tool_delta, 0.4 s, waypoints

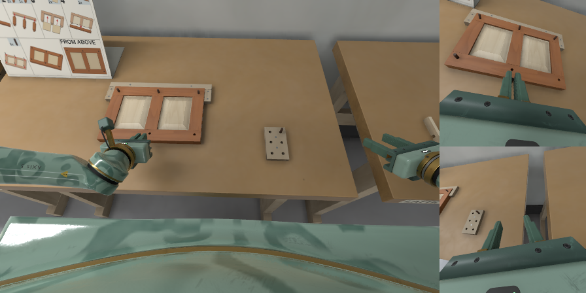R 406 463 261, -20 58 79, 97 1 24, 46. L -235 535 313, 2 63 78, 100 0 -2, 7. Base. Camera 1470, 0 88 47, 100 0 0

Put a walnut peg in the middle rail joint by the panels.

R500500500 L503501508500500500493
